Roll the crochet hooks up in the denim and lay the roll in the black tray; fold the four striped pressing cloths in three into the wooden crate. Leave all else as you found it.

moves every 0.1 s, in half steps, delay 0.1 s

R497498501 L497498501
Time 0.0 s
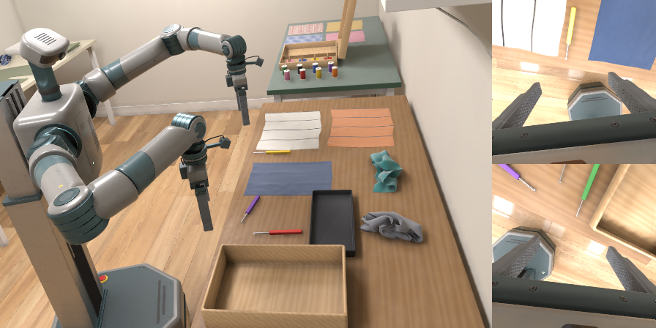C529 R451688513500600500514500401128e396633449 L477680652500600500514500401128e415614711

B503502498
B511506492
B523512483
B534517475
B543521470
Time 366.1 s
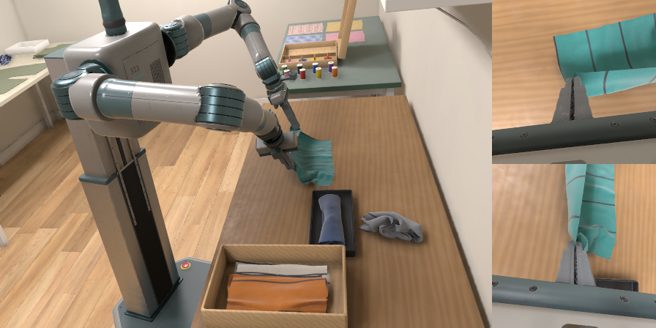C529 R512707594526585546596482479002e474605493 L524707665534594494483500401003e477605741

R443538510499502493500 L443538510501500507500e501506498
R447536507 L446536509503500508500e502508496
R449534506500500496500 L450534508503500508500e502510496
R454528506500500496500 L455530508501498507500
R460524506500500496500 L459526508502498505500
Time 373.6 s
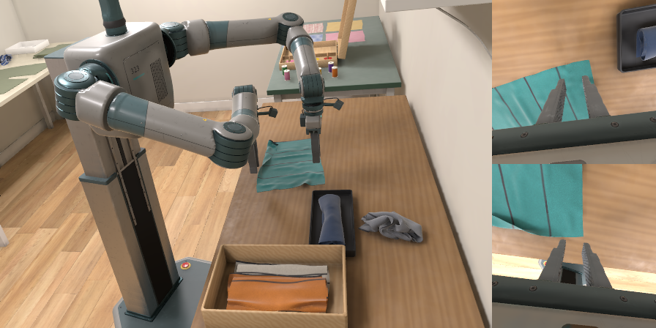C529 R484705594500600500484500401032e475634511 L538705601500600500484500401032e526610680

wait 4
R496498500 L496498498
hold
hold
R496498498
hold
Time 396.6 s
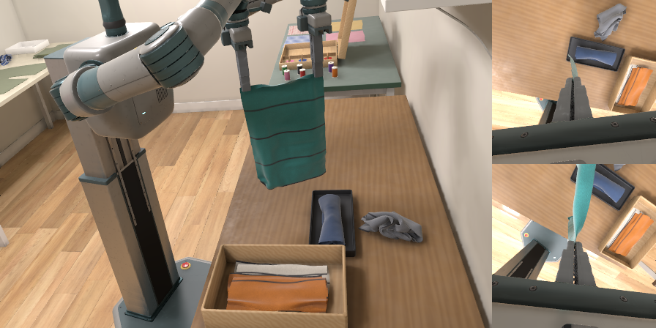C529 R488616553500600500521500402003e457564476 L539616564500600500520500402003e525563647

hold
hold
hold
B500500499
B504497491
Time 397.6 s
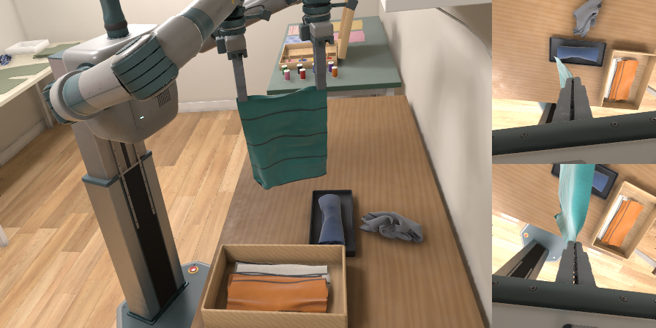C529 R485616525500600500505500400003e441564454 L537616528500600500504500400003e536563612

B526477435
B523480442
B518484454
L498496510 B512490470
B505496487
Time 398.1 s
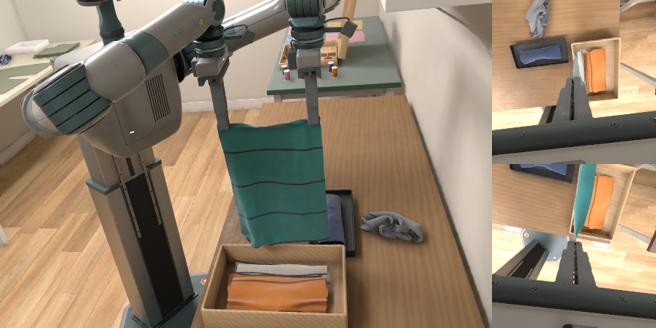C529 R474616494500600500486500401003e419564433 L525616487500600500486500401003e541563570

hold
hold
hold
hold
hold
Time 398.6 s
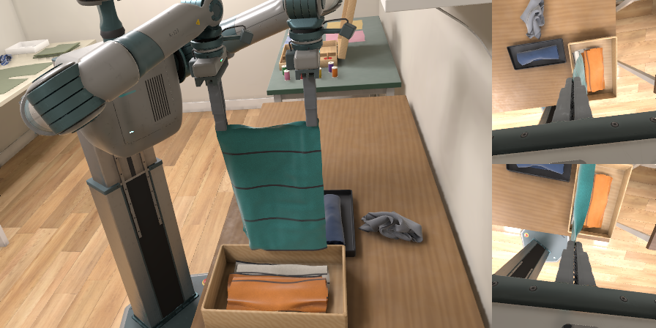C529 R474616495500600500486500401003e418564433 L526616488500600500485500401003e542563569

hold
hold
hold
R498498504 L498498504
hold
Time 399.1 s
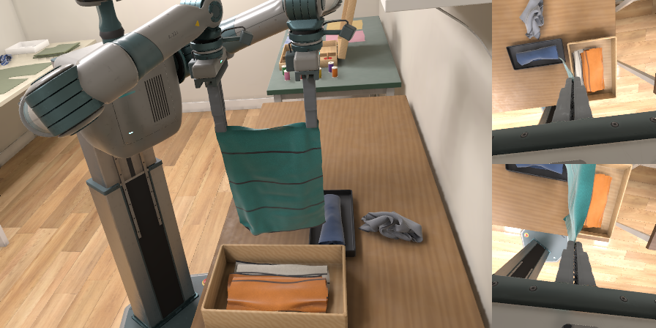C529 R474616494500600500485500401003e418564433 L525616487500600500485500401003e541563569

hold
hold
hold
hold
hold
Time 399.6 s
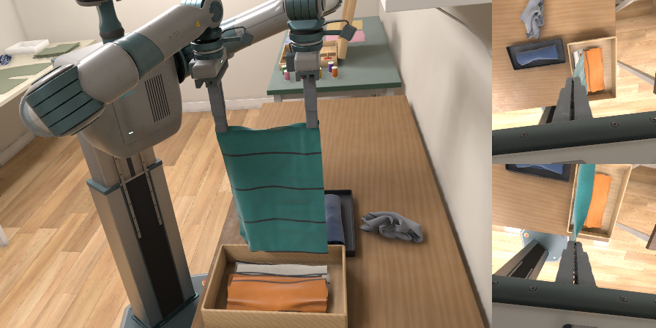C529 R474616494500600500485500401003e418564433 L525616487500600500485500401003e542563569

hold
hold
hold
hold
hold
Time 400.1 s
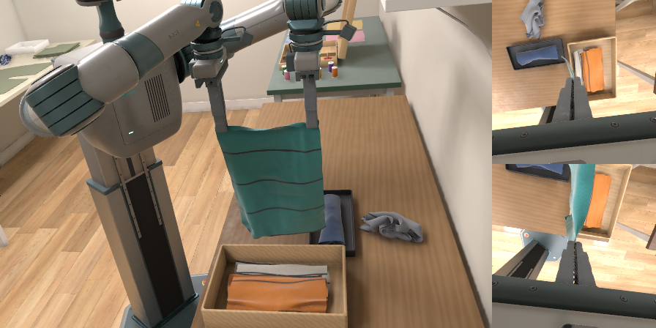C529 R474616494500600500485500401003e418564433 L525616487500600500485500401003e542563569

hold
hold
hold
hold
hold
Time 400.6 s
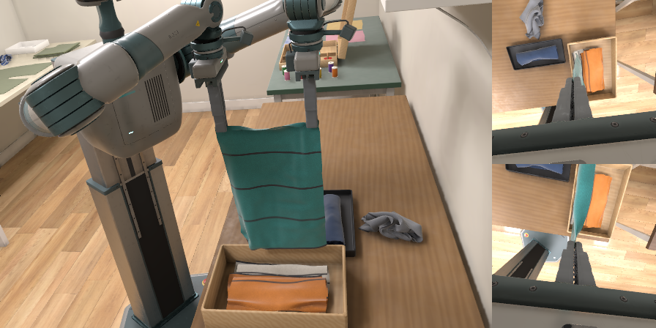C529 R474616494500600500485500401003e418564433 L525616487500600500485500401003e542563569

hold
hold
hold
hold
hold
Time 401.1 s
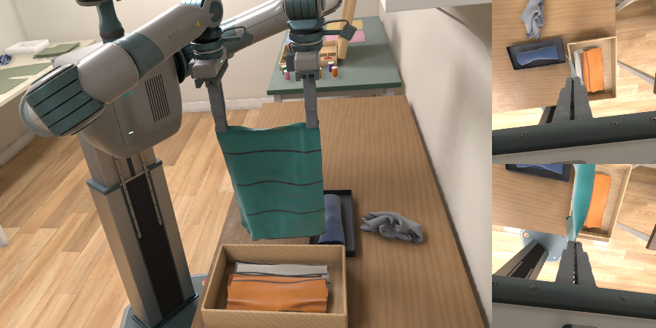C529 R474616494500600500485500401003e418564433 L525616487500600500485500401003e542563569

hold
hold
hold
hold
hold
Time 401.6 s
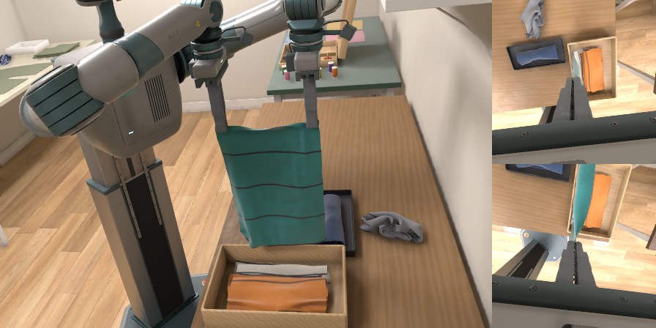C529 R474616494500600500485500401003e418564433 L525616487500600500485500401003e542563569

hold
hold
hold
hold
hold
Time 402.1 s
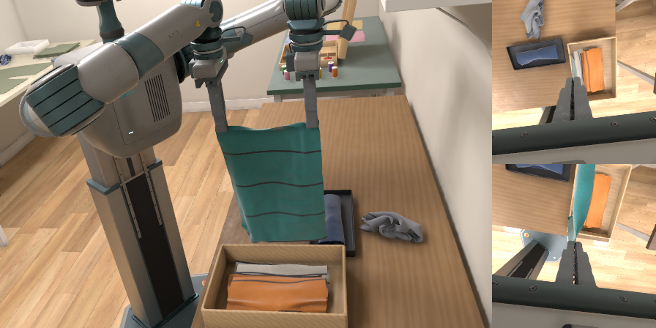C529 R474616494500600500485500401003e418564433 L525616487500600500485500401003e542563569

hold
hold
hold
hold
hold
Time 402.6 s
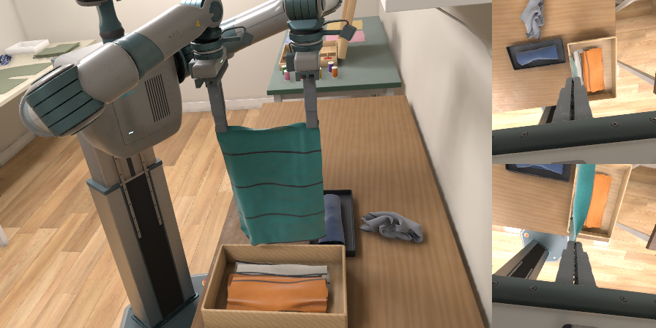C529 R474616494500600500485500401003e418564433 L525616487500600500485500401003e542563569

hold
hold
hold
hold
hold
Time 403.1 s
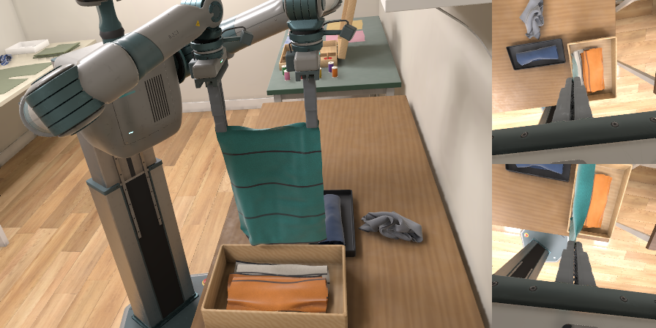C529 R474616494500600500485500401003e418564433 L525616487500600500485500401003e542563569

hold
hold
hold
hold
hold
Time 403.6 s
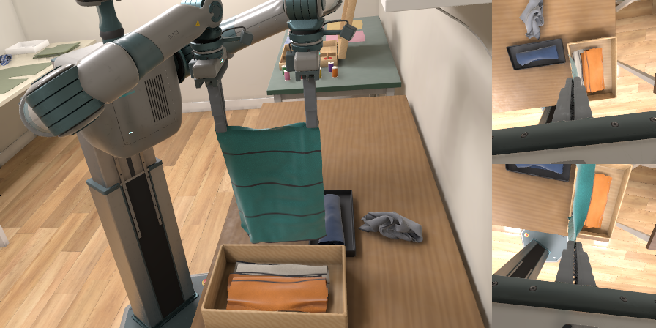C529 R474616494500600500485500401003e418564433 L525616487500600500485500401003e542563569

hold
hold
hold
hold
hold
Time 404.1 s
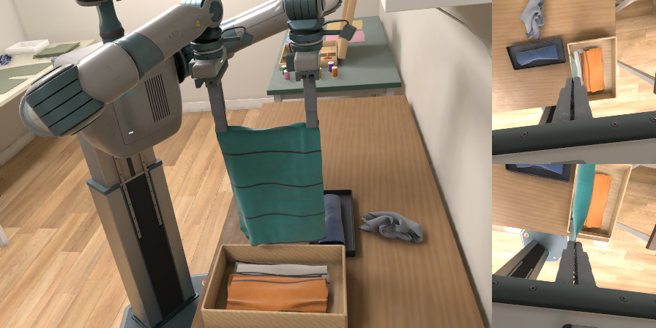C529 R474616494500600500485500401003e418564433 L525616487500600500485500401003e542563569

hold
hold
hold
hold
hold
hold
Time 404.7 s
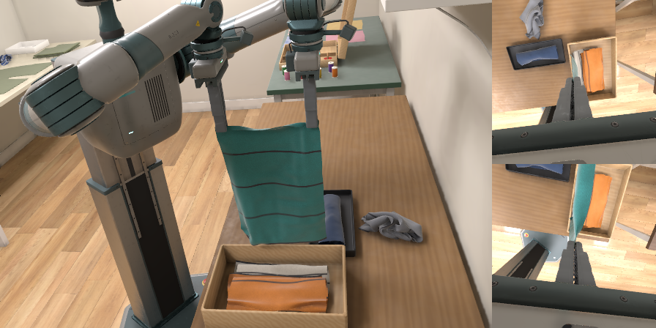C529 R474616494500600500485500401003e418564433 L525616487500600500485500401003e542563569

hold
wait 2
R496502500 L496502500
R496506500 L496506500
R494514499 L495514498
R493520497500502500500 L494520495500502500500
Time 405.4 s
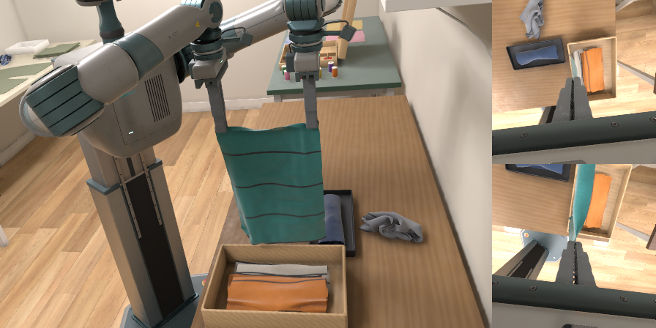C529 R474617494500600500485500401003e418565433 L525617487500600500485500401003e542564569

R494528495 L492526492
R492532494 L491532491
R492536494500502500500 L491536490500502500500
R490536493 L491536490
R492536492 L492534488
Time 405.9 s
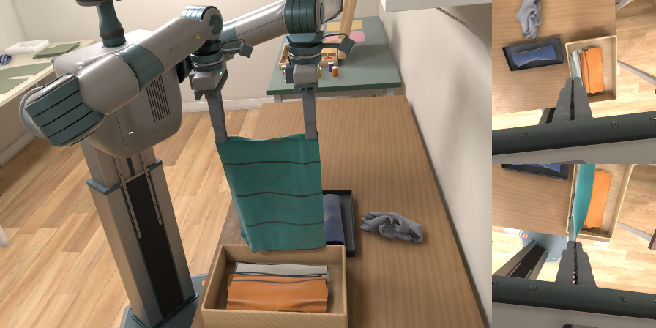C529 R473624493500600500484500401003e417569430 L524624485500600500484500401003e542568567

R493534490500502500500 L492532488
R494532489 L493532486
R493530486 L494530484
R495528482 L496528481
R494528480 L495528478
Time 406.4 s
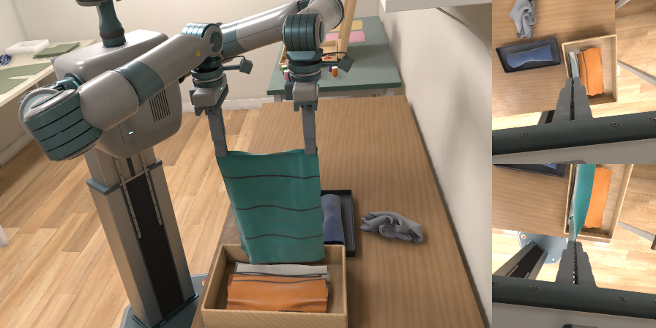C529 R472631490500600500483500401003e416573428 L523630482500600500484500401003e542571564

R494528475 L492528474
R492528474 L492528474
R491528472 L493528473
R492528470 L493528473e488516468
R492530470 L491528472e486514467
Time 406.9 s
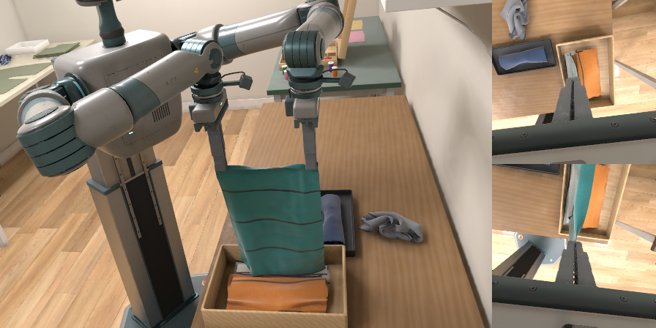C529 R471638484500600500483500401003e411580424 L522638475500600500484500401003e540575558

R493530471 L493528471498500499500e487514470
R494530469 L492532470
R492532468 L492534468
R491538465 L491538465
R490540463 L490540463
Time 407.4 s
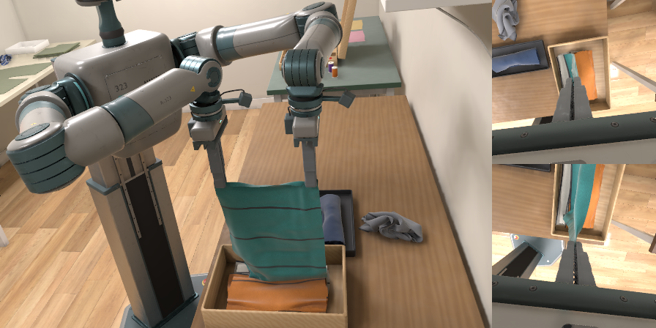C529 R470645477500600500483500401003e406585421 L521645468500600500483500401003e538579551

R490542458 L491540461
R490542458 L490542458
R490542458 L490542458
R489542460 L490542458
R491540461 L490540463
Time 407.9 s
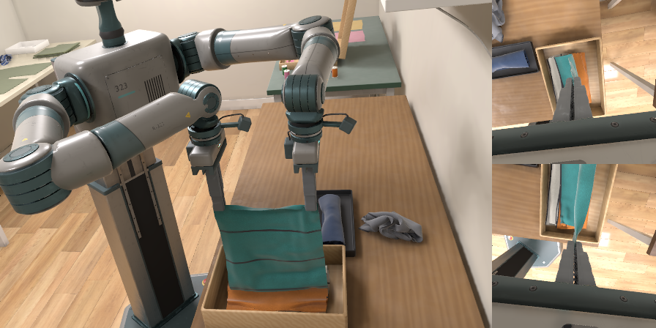C529 R468655467500600500483500401003e399593417 L519655459500600500484500401003e533586542

R492536464 L491534465
R494530469 L493530471
R495524476 L496524474
R497518483 L495518482
R498512490 L496512489
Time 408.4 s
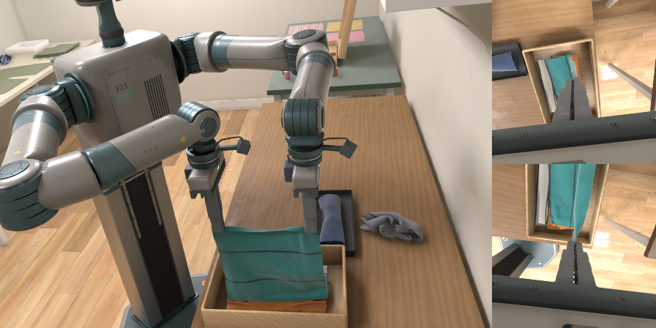C529 R467662459500600500483500401003e394597416 L518662451500600500483500401003e528590535

R497506497 L497506497
hold
R499498502
hold
hold
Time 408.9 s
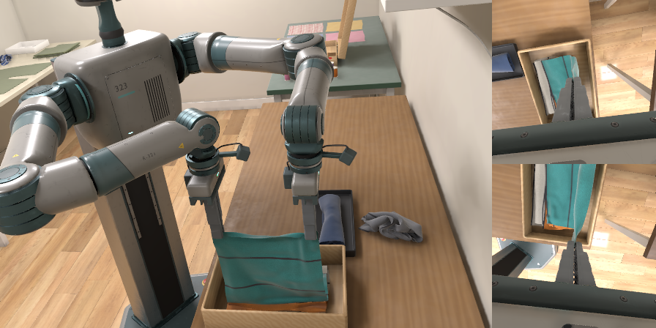C529 R466664458500600500483500401003e393598415 L518664450500600500483500401003e528591535

hold
hold
R500498504 L500496504
L502496505
hold
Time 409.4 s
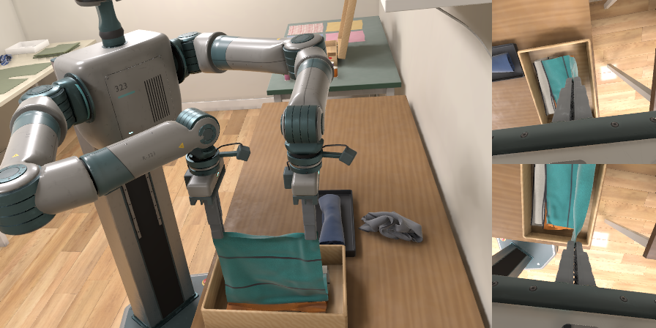C529 R466664458500600500483500401003e394598415 L518664450500600500483500401003e528591535

R500498504
L498498504
hold
hold
hold
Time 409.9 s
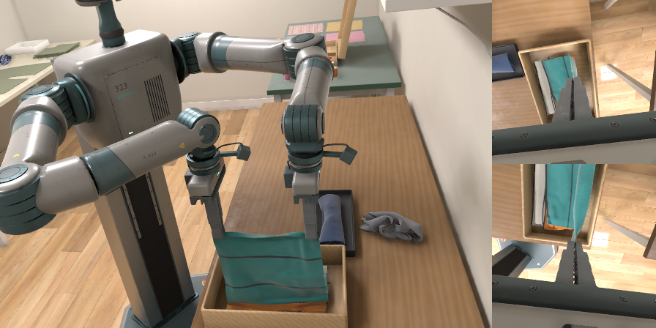C529 R467664458500600500483500401003e394598415 L518664450500600500483500401003e528591535

hold
R500500509e506498501 L500502509
R502504516e509498504 L502506516
R505512528 L505512528e513502515
R506518536 L505518537e519508522
R508518541 L508518541
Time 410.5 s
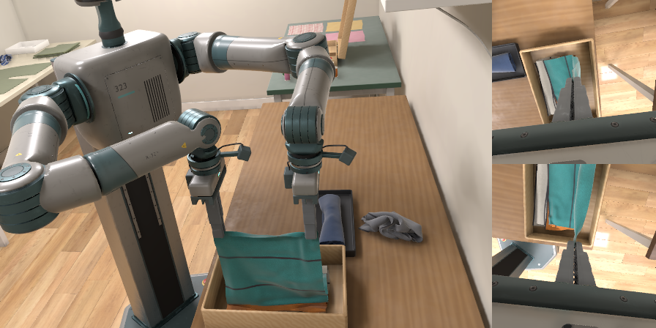C529 R467666461500600500483500401003e395598416 L518666453500600500483500401003e529591537

R507522543 L507522543
R506528544 L506528544
R507530543 L505528542
R507534543 L507532543
R506536544 L506536544502500501500
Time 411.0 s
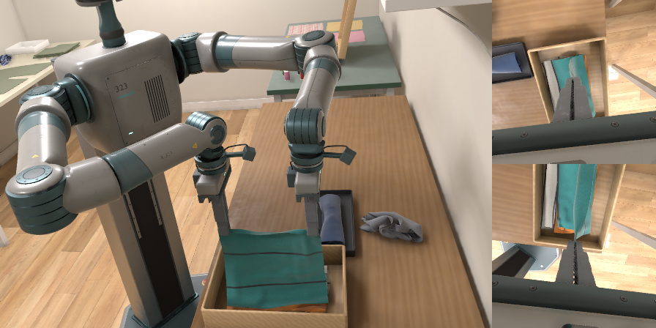C529 R469671470500600500483500401003e401601418 L520671461500600499483499401003e535593544

R506540546 L507542547
R507542547 L507544547
R507544547 L507544547
R507544547 L507542547
R506542544 L506542544
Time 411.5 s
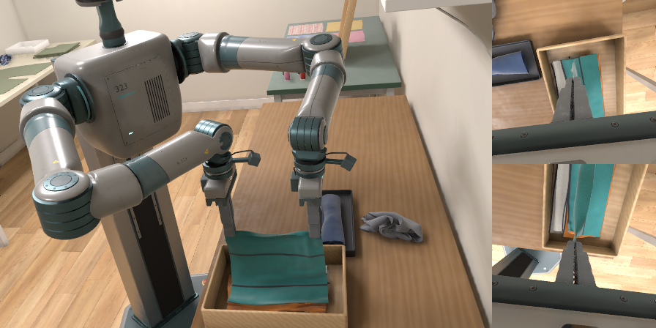C529 R471682481500600500483500401003e410609422 L522682472500600500483500401003e541599554

R506540540501500498500 L505540542
R504534535 L504534535e511516520
R502528529 L504528530
R501520522 L502520521
R502514516 L500514515
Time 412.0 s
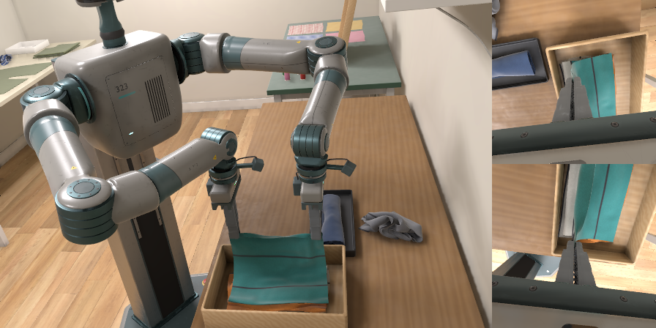C529 R472690488500600500483500401003e415615425 L523689479500600500483500401003e544602559

R500508509
hold
L499498502
hold
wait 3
L497498501
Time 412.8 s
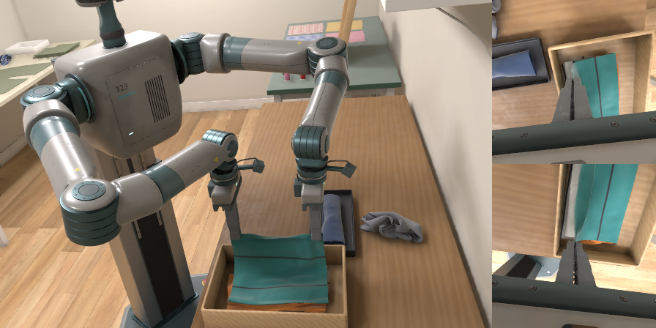C529 R472691489500600500483500401003e416616426 L523691480500600500484500401003e545603560

R498498499
hold
L497498501
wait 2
R496504494 L496504494
R495510487 L495508487
R493518477 L493516477
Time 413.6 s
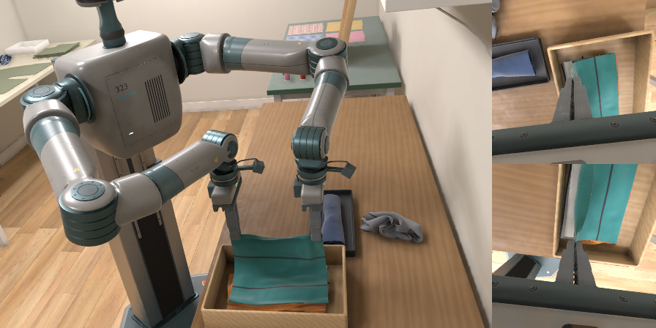C529 R472691488500600500483500401003e415616425 L523691479500600500483500401003e544603559

R492522470 L493522471
R490526467e477506492 L492526468
R492528468 L491528465
R493530466 L491530465498500499500
R492534464 L491534465
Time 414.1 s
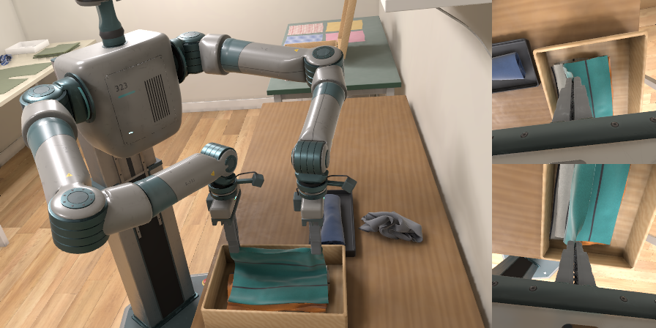C529 R471697481500600500483500401003e411617423 L522696473500600501483501401003e541606553

R490536463 L490538463
R490540463 L491538461
R491540461 L491540461
R493540462 L492540464
R492538464 L491536465
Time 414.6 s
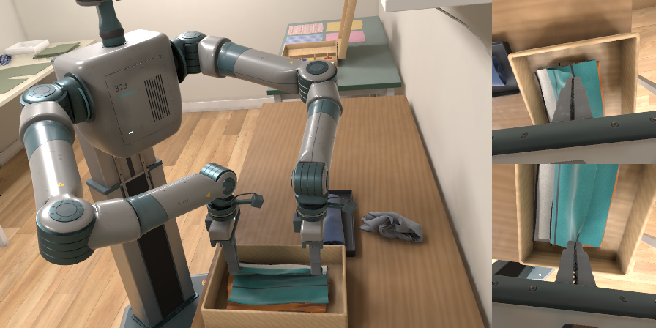C529 R469706472500600500483500401003e403622421 L520706463500600500483500401003e534614544

R492536468 L492534468
R493530473 L495530472
R495524478 L495526478
R495518482 L496518485
R498512490 L496510489
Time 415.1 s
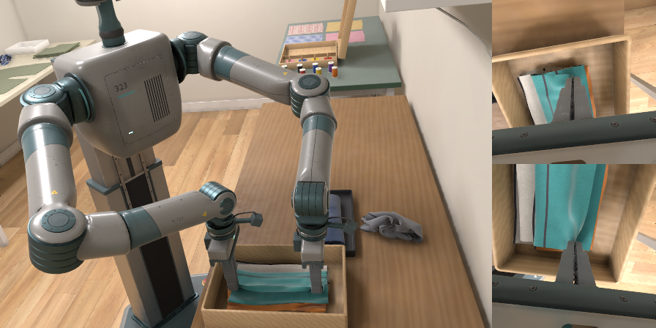C529 R468713465500600500483500401003e399625420 L519713457500600500483500401003e528620538

R500504496
R500500500
hold
hold
R498498499500500500508 L498498499500500500508
R498498495500500500519 L498498495500500500519
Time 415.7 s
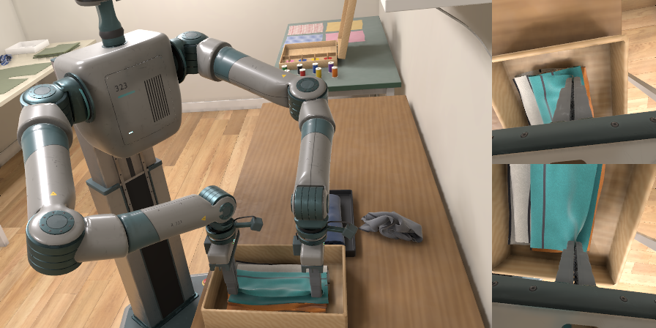C529 R468714464500600500483500401005e398626420 L519714456500600500483500401003e527620537

R496498489 L496498489
R496498485500500500510 L496498485500500500510
R496498485 L496498485
R498496486 L497496488e482498481
R498486490 L497486492
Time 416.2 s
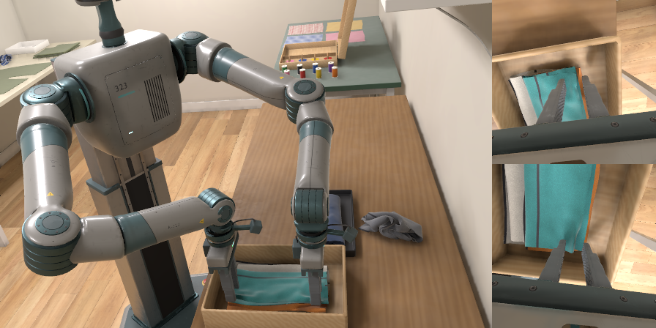C529 R467714461500600501483501401032e396625419 L518714453500600500484500401032e525621534

R498472495 L500472496
R498456499 L498456499
R500446504e505466494 L501444503
R503438512 L506440511
R510434522 L512440523
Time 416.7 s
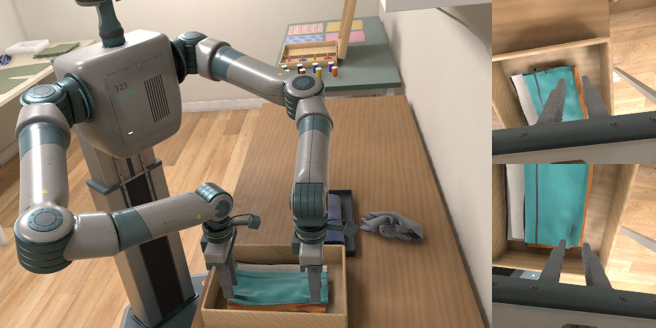C529 R467707460501600500483501401032e396620418 L518707452500600500484500401032e526615534

R518430539 L524438539
R524428554 L534436552e543456546
R529430563 L539436559500500500500
R527436562 L539442561
R523448552 L532456551
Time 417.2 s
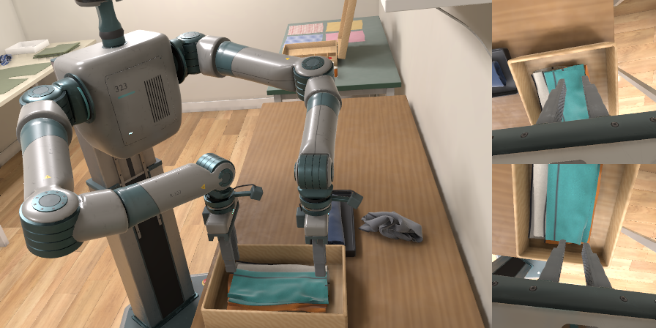C529 R471692470500600500483500401032e405612420 L524693461500600500483500401032e536606545

R515462540 L524468539
R507480523 L512482523
R504490511500500500500
hold
R499498502
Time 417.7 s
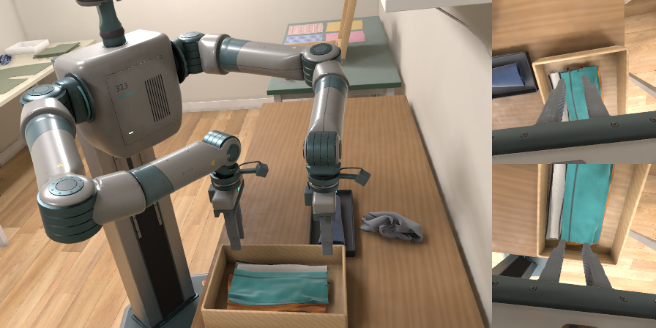C529 R474686476500600500483500401032e410610422 L528688467500600500483500401032e539603550

L499498502
hold
L503498508500502500500
L509500515500504500500
L520502529500508500500
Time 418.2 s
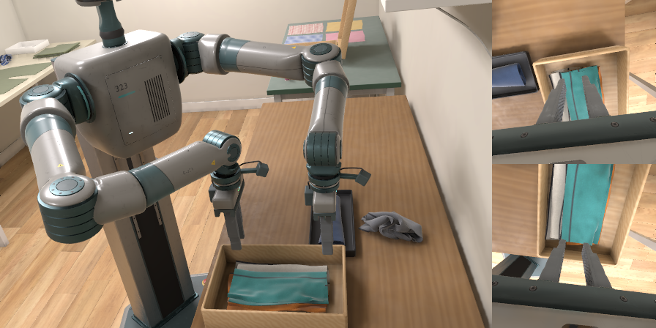C529 R474686476500600500483500401032e410610422 L529688468500600500482500402032e540603551

L528506541500512500500
L537508554500518500500
L544510563500520500500e527502552
L550512570500524500500e530502561
L554512576500524500500e530502570
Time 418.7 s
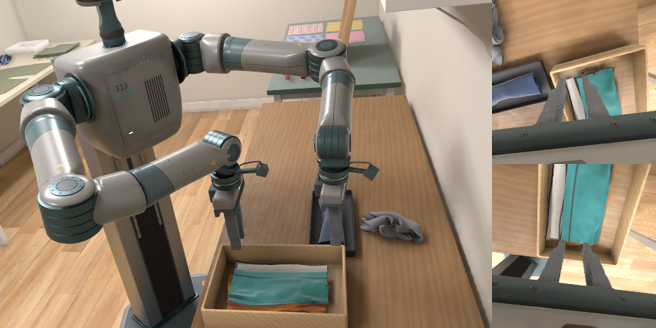C529 R474686476500600500483500401032e410610422 L537690479500600500470500405032e546604562

L556514580500526500500e528508569
L557516583500526500500e527508573
L556518582500526500500e523512572
L553518578500524500500e520510573
L546516573500524500500e515510564
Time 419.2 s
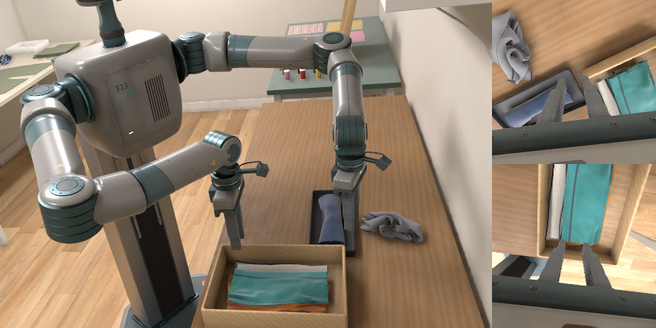C529 R474686476500600500483500401032e410610422 L550694497500600499451499413032e551605580

L542518569501522498500e512508556
L537518565501520498500
L533524563500518500500
L534528561502518501500
L531532562502518501500
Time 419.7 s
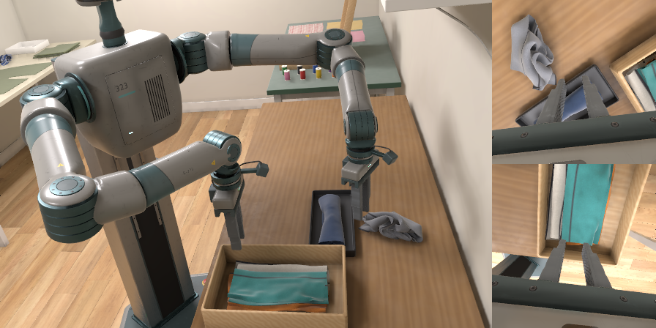C529 R474686476500600500483500401032e410610422 L558700511500600499438499421032e554607593

L529534559501516498500
L525532553500514500500
L518524539500512500500
L513516530500508500500
hold
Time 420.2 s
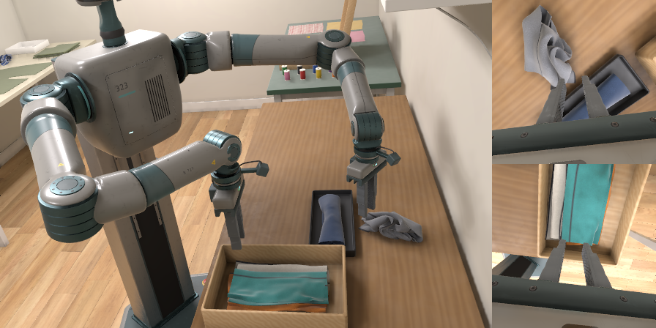C529 R474686476500600500483500401032e410610422 L564706522499600500430500428032e554610602

L501502507
hold
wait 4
L496496498
hold
hold
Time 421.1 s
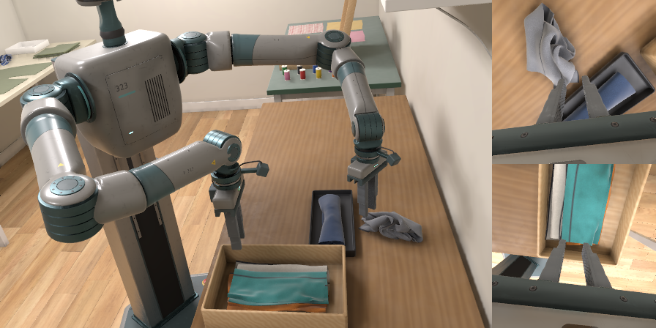C529 R474686476500600500483500401032e410610422 L564707523500600500430500429032e554610603

hold
L496500500500494500500e500498491
L495502502500486500500e500500491
L492506503500474500500
L489508506501466498500
